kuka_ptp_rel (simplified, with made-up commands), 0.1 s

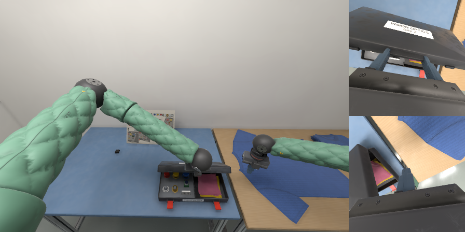R joints 81 73 -105 122 -106 72 -108, 590 -405 187, 0 0 -100, -34 -94 0, 0. L joints 95 14 -118 123 54 -76 -60, 570 -99 222, 41 0 -91, 0 -100 0, 80. Torso joints 859. Base. Camera 152 -4 837, 83 2 -55, 2 -100 0

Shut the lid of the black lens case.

L: PTP_REL {A1 -0.58, A2 -0.76, A3 -0.87, A4 0.68, A5 -2.51, A6 -1.45, A7 2.04}
L: GRIP(69.8)
